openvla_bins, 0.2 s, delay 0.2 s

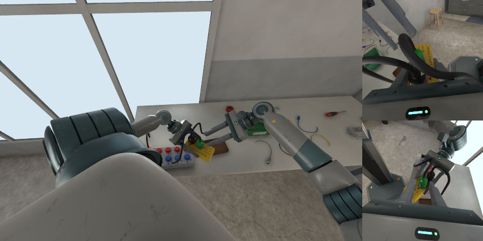R 131 89 670, -74 46 49, -13 -81 57, 44. L 99 152 742, 72 65 25, -53 74 -41, 70. Camera 832, 0 -63 -77

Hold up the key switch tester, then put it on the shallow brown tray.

132 130 119 128 128 128 87 142 121 139 124 112 110 118
